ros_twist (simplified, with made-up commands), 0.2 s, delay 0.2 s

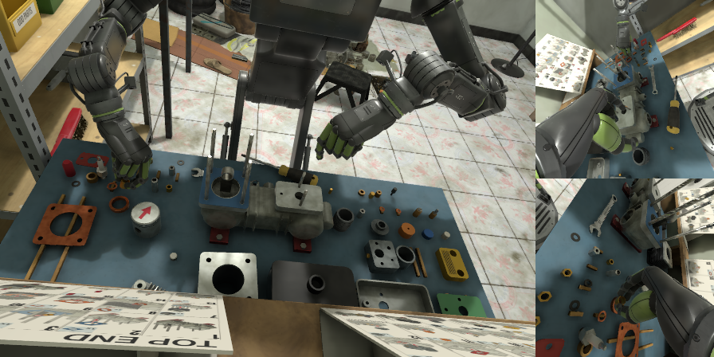R 404 -360 52, 29 -23 -93, 36 93 -12, 11, tips 15 33 124, 23 60 125, 6 59 125, -10 43 56, -22 42 51. L 370 74 182, 0 0 -100, -31 95 0, 39, tips 15 -10 124, 15 -84 125, 7 -43 74, -10 -40 66, -21 -39 60. Base. Camera 892 -154 662, -66 13 -74, -1 98 18

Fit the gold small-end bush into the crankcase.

right_twist: {linear: {x: -0.002, y: -0.042, z: 0.036}, angular: {x: -0.66, y: -0.47, z: 0.61}}
right_gripper: {position: 0.000}
right_thumb: {thumb_x: 0.000, thumb_y: 0.000, thumb_z: 0.000}
right_index: {index_x: 0.000, index_y: 0.000, index_z: 0.000}
right_middle: {middle_x: 0.000, middle_y: 0.000, middle_z: 0.000}
right_ring: {ring_x: 0.000, ring_y: 0.000, ring_z: 0.000}
right_little: {little_x: 0.000, little_y: 0.000, little_z: 0.000}
left_twist: {linear: {x: 0.000, y: 0.000, z: 0.000}, angular: {x: 0.00, y: 0.00, z: 0.00}}
left_gripper: {position: 0.039}
left_thumb: {thumb_x: 0.000, thumb_y: 0.000, thumb_z: 0.000}
left_index: {index_x: 0.000, index_y: 0.000, index_z: 0.000}
left_middle: {middle_x: 0.000, middle_y: 0.000, middle_z: 0.000}
left_ring: {ring_x: 0.000, ring_y: 0.000, ring_z: 0.000}
left_little: {little_x: 0.000, little_y: 0.000, little_z: 0.000}
cmd_vel: {linear: {x: 0.000, y: 0.000}, angular: {z: 0.00}}
